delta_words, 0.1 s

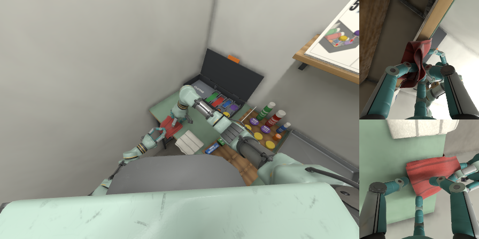R -23 656 428, -26 97 0, -96 -26 -11, 50, tips 0 -33 146, 28 17 147, -29 16 147. L -94 682 373, 71 0 70, -61 -49 62, 2, tips 0 9 143, 7 -6 143, -8 3 140. Base. Head -3 56. Camera 1493, 0 83 55, 100 0 0

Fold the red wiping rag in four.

R left 3 down 2 away 9 tipnear 5 cw 9 tipright 6 close 1t500500500i500500500m500500500 L right 0 open 14t500482488i475516480m524507483 B500500500
